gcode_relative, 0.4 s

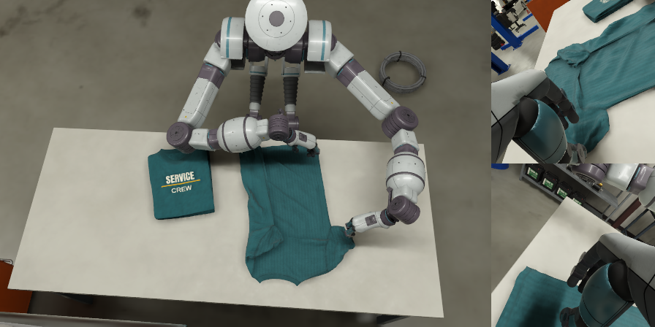R 537 149 914, 0 0 -100, 5 100 0, 35, tips 22 30 153, 30 85 154, 6 86 154. L 878 380 918, -2 -1 -100, -31 95 0, 35, tips 22 -30 153, 30 -86 155, 6 -86 155. Base. Camera 1399 15 2638, -41 -6 -91, -8 100 -3

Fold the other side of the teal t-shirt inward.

T1 G91 G1 X-43.9 Y50.6 Z-33.0 A0.0 B0.0 C2.3 S35.0
T2 G91 G1 X58.1 Y18.4 Z-27.8 A0.0 B-0.1 C1.6 S34.9
